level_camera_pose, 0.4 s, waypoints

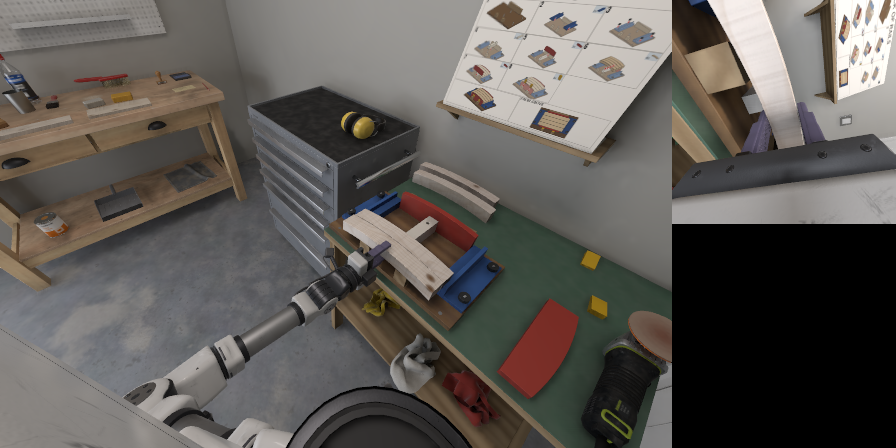R 135 570 465, 76 0 64, 1 -100 -2, 37. Base. Head 22 45. Camera 662, 0 71 71, 100 0 0
R534643366576500564501400498037 B500500500 E500500

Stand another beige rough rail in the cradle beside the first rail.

R536642368576500564501400498000 B501500500
